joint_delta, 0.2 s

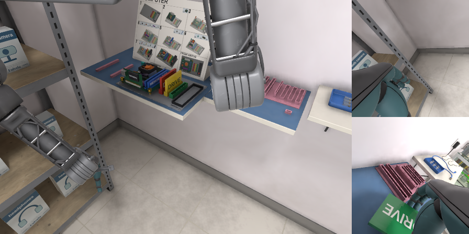R joints -10 15 -3 105 -23 -99 94, 379 -405 937, 0 0 -100, -4 -100 0, 65, tips 15 6 125, 23 86 126, 7 86 125, -10 43 56. L joints -9 7 -83 45 -48 -63 145, 75 112 632, -1 0 -100, -88 -48 1, 96, tips 15 12 123, 21 -106 124, 4 -106 125, -13 -107 122. Torso joints 577. Camera -371 -267 1364, 76 11 -64, 15 -99 0

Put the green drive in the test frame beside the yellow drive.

R436552466567536583423485t501518499i499490500m500490499r500500500 L500500500501500500500500
